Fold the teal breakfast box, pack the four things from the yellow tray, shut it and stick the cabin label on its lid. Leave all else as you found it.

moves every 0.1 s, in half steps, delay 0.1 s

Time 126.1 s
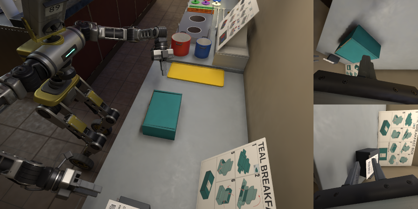C550 R452667290586549486549413502032e339623322 L512654435511578438595509529000e463640519

R494514442514526481500 L525498483506516482500
R496508463508516488500 L517500489504508488500
L507500495502502495500
R500500500500502500500
hold
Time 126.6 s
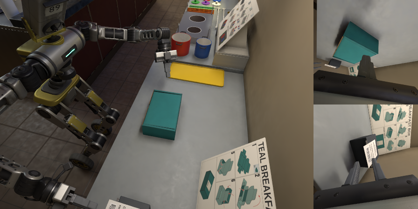C550 R451669282588542478541409490032e340623322 L516654432514579440597500522000e465639515

hold
R517504495
R533508491
R537508489
R533506491
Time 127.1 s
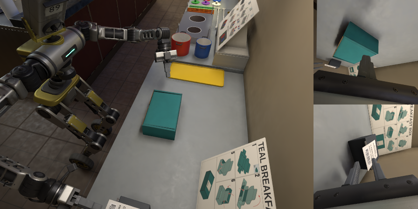C550 R456670281588542478541409490032e343624321 L516654432514579440597500522000e465639515

R529504492
R527504493
R517502495
hold
hold
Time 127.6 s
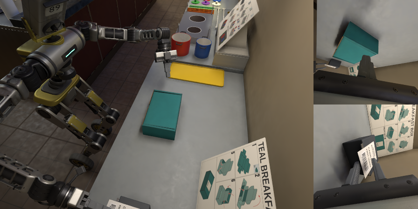C550 R462671279588542478541409490032e351625319 L516654432514579440597500522000e465639515

hold
hold
R500500500500500500468
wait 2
L500500500
R496510502
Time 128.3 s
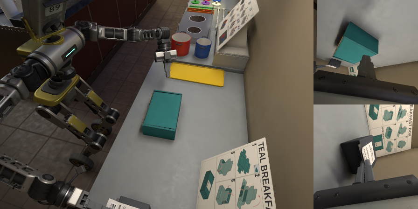C550 R462669279588541477540409490000e351625319 L516654432514579440597500522000e465639515

R492496501 L500500500
R490478502
R490460502
R494454507501498502500
R497448519502498506500
